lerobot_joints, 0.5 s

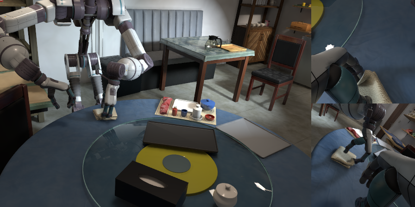R joints 95 60 -87 79 129 -59 -77, 742 -350 140, 3 14 -99, 20 97 15, 36, tips 21 30 153, 30 86 154, 6 86 154. L joints 69 12 -54 84 42 -87 47, 709 -116 52, -43 -14 -89, -90 18 40, 46, tips 22 -25 153, 29 -92 154, 6 -91 154. Torso joints 482. Base. Camera 2048 -608 794, -76 48 -43, 49 86 9
{"right_j1.pos": 95.0, "right_j2.pos": 59.9, "right_j3.pos": -86.6, "right_j4.pos": 78.9, "right_j5.pos": 129.0, "right_j6.pos": -58.8, "right_j7.pos": -77.0, "right_grip.pos": 30, "right_thumb_x.pos": 20.7, "right_thumb_y.pos": 30.1, "right_thumb_z.pos": 153.0, "right_index_x.pos": 30.1, "right_index_y.pos": 86.4, "right_index_z.pos": 154.2, "right_middle_x.pos": 5.9, "right_middle_y.pos": 86.0, "right_middle_z.pos": 154.1, "left_j1.pos": 68.6, "left_j2.pos": 12.1, "left_j3.pos": -53.9, "left_j4.pos": 84.2, "left_j5.pos": 42.1, "left_j6.pos": -86.7, "left_j7.pos": 47.2, "left_grip.pos": 38, "left_thumb_x.pos": 21.6, "left_thumb_y.pos": -25.2, "left_thumb_z.pos": 153.0, "left_index_x.pos": 29.4, "left_index_y.pos": -91.7, "left_index_z.pos": 154.0, "left_middle_x.pos": 5.9, "left_middle_y.pos": -90.9, "left_middle_z.pos": 154.2, "t1.pos": 482.4, "forward.pos": 0.0, "left.pos": 0.0, "turn_left.pos": 0.0}

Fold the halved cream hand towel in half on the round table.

{"right_j1.pos": 95.1, "right_j2.pos": 59.9, "right_j3.pos": -86.6, "right_j4.pos": 79.0, "right_j5.pos": 129.0, "right_j6.pos": -58.8, "right_j7.pos": -77.0, "right_grip.pos": 30, "right_thumb_x.pos": 20.9, "right_thumb_y.pos": 29.8, "right_thumb_z.pos": 153.0, "right_index_x.pos": 30.1, "right_index_y.pos": 86.4, "right_index_z.pos": 154.2, "right_middle_x.pos": 5.9, "right_middle_y.pos": 86.2, "right_middle_z.pos": 154.2, "left_j1.pos": 68.2, "left_j2.pos": 13.3, "left_j3.pos": -53.3, "left_j4.pos": 85.1, "left_j5.pos": 42.5, "left_j6.pos": -86.8, "left_j7.pos": 46.6, "left_grip.pos": 39, "left_thumb_x.pos": 21.8, "left_thumb_y.pos": -24.7, "left_thumb_z.pos": 152.8, "left_index_x.pos": 29.4, "left_index_y.pos": -91.7, "left_index_z.pos": 154.0, "left_middle_x.pos": 6.0, "left_middle_y.pos": -91.3, "left_middle_z.pos": 154.3, "t1.pos": 482.4, "forward.pos": 0.1, "left.pos": 0.2, "turn_left.pos": 0.0}
